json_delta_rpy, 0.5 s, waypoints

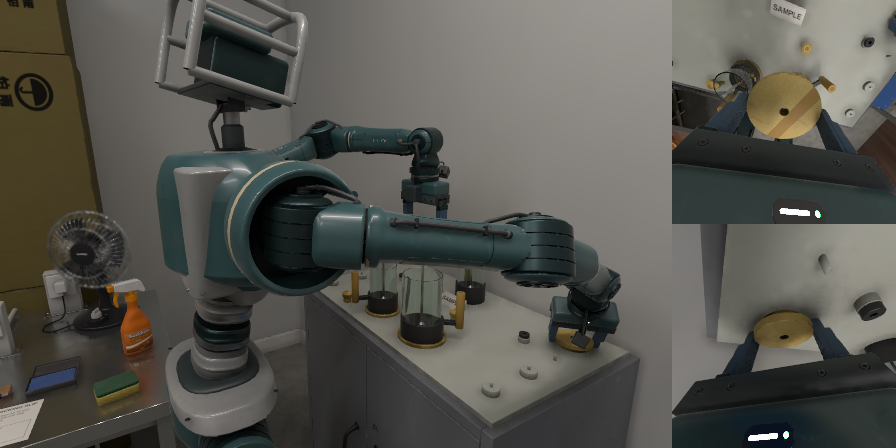R 673 -250 30, 41 34 -85, -65 76 -1, 73. L 461 4 247, 1 0 -100, 6 -100 0, 93. Base. Camera -146 -695 487, 46 86 -23, 88 -48 -2

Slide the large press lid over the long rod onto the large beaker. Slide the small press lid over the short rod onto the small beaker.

{"right": {"position": {"x": -0.1, "y": -0.2, "z": -0.1}, "rotation": {"roll": 0.0, "pitch": 0.6, "yaw": 0.6}, "grip": 0.57}, "left": {"position": {"x": -42.5, "y": -51.2, "z": 5.8}, "rotation": {"roll": -0.4, "pitch": 0.5, "yaw": -0.5}, "grip": 0.76}, "base": {"forward": -0.4, "left": -0.2, "turn_left": 0.0}}
